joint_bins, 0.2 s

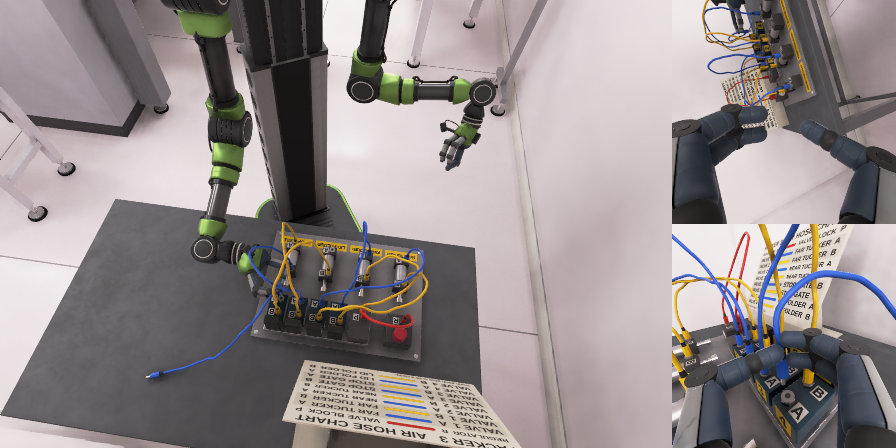R joints 33 -2 71 87 -93 -23, 543 -254 138, 93 36 0, 36 -93 5, 0, tips 0 -9 126, 12 4 132, -12 9 129. L joints 54 -11 112 31 -102 -114, 375 329 182, 50 -78 -38, 0 44 -90, 31, tips 0 24 129, 12 -24 130, -12 -24 130. Torso joints 751. Base. Camera 914 -279 1073, -46 22 -86, 39 92 2

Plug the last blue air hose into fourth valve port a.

128 128 128 128 128 128 0 128 128 128 128 128 128 128 128 128 128 128 128 128 128 128 63 128 128 128 128 128 128 128 128 128 128 128 128 128
